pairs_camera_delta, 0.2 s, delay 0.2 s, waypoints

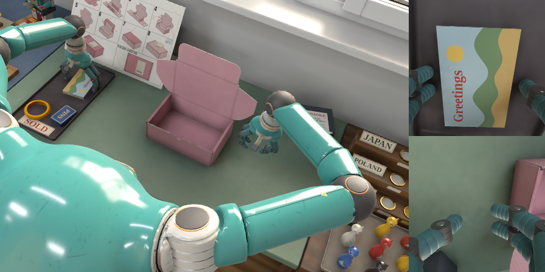R 149 29 1243, -16 44 88, -88 -47 8, 32, tips 0 -25 145, 12 23 146, -12 24 146. L -434 -192 1496, -12 63 77, -94 -32 12, 97, tips 0 58 146, 12 -57 147, -12 -56 147. Base. Camera 1861, 11 -63 -77

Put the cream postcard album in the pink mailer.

R: position x=+0 y=+0 z=+0 rotation rx=-0.1 ry=+0.0 rz=+0.0 grip=-1 thumb thumb_x=+0 thumb_y=+0 thumb_z=+0 middle middle_x=+0 middle_y=+0 middle_z=+0 | L: position x=+0 y=+1 z=+0 rotation rx=+0.0 ry=+0.1 rz=+0.0 grip=-9 thumb thumb_x=+0 thumb_y=-5 thumb_z=+0 index index_x=+0 index_y=+4 index_z=+0 middle middle_x=+0 middle_y=+4 middle_z=+0 | base forward=+0 left=+0 turn_left=+0.0
